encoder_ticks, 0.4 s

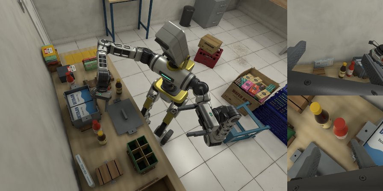R joints 108 51 -98 103 -90 66 26, 529 -180 224, 44 24 -86, 47 -88 0, 60. L joints 57 46 14 118 -94 85 3, 421 266 497, 76 -65 -7, -65 -76 -5, 110. Torso joints 389. Base. Camera 790 282 1067, -50 -32 -81, -64 76 9
3279,2631,933,3221,1022,2798,2340,60,2697,2568,2211,3390,984,3010,2079,110,389,0,0,2048

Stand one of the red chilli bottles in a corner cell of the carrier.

3259,2521,919,3105,930,2782,2499,65,2697,2568,2211,3390,984,3010,2079,110,389,0,0,2048
